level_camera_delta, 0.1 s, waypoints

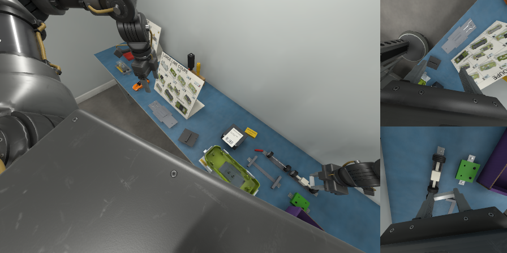R 598 665 69, 1 100 0, -35 0 -94, 47. L -169 397 445, 0 100 0, 26 0 96, 80. Base. Camera 1617, 0 87 49, 100 0 0

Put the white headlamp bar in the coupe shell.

R467491511500499501490 L500500501501500500500 B500500500
